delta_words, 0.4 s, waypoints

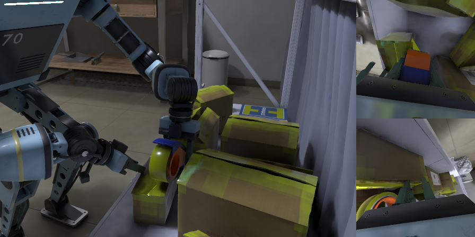R -122 481 748, 59 63 50, -65 1 76, 30. L -3 464 763, -7 98 -18, 93 0 -37, 58. Base. Camera 899, 0 40 92, 100 0 0

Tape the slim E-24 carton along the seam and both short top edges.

R left 1 down 4 tipleft 1 close 1 L left 18 down 8 near 40 tipaway 0 close 9 B500500500
